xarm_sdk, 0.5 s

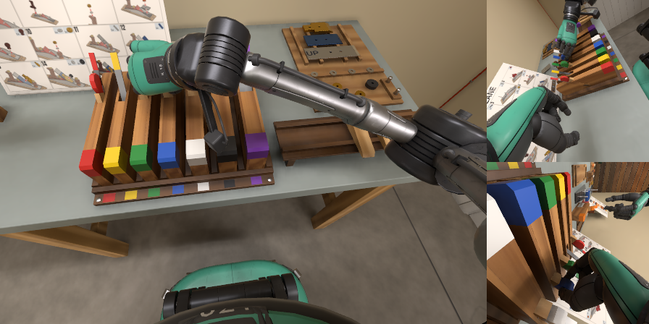R 524 84 901, 77 1 -64, -2 100 -1, 4, tips 15 33 124, 15 60 125, 6 45 63, -10 44 56, -22 42 51. L 470 397 970, 1 0 -100, -33 94 0, 18, tips 15 -24 125, 15 -70 126, 7 -43 74, -10 -40 66, -21 -39 60. Base. Camera 168 -11 1195, 47 -9 -88, -14 -99 3
right.set_servo_cartesian([524.0, 83.6, 901.4, -179.4, 50.3, -178.7])
right.set_gripper_position(33)
right.move_thumb(15.1, 33.5, 123.7)
right.move_index(15.5, 60.0, 125.2)
right.move_middle(6.4, 44.5, 63.1)
right.move_ring(-10.1, 43.5, 56.3)
right.move_little(-22.1, 41.8, 51.2)
left.set_servo_cartesian([469.6, 397.4, 969.8, -179.8, 0.2, -160.4])
left.set_gripper_position(160)
left.move_thumb(14.8, -23.7, 124.7)
left.move_index(15.4, -70.3, 126.1)
left.move_middle(6.6, -43.2, 73.5)
left.move_ring(-9.6, -40.5, 66.3)
left.move_little(-21.1, -38.9, 59.6)
base.move(0.0, 0.0, 0.0)

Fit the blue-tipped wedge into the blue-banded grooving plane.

right.set_servo_cartesian([525.0, 84.8, 901.7, -179.3, 50.1, -178.4])
right.set_gripper_position(0)
right.move_thumb(19.0, 59.4, 112.8)
right.move_index(20.5, 34.0, 113.2)
right.move_middle(6.3, 44.5, 63.0)
right.move_ring(-10.4, 42.8, 56.0)
right.move_little(-21.0, 41.0, 51.0)
left.set_servo_cartesian([469.1, 397.2, 970.3, -179.8, 0.3, -160.4])
left.set_gripper_position(163)
left.move_thumb(14.9, -23.4, 124.6)
left.move_index(15.4, -70.2, 126.1)
left.move_middle(6.6, -43.9, 73.4)
left.move_ring(-9.6, -40.6, 66.5)
left.move_little(-20.9, -38.8, 59.5)
base.move(-0.2, 0.0, 0.0)
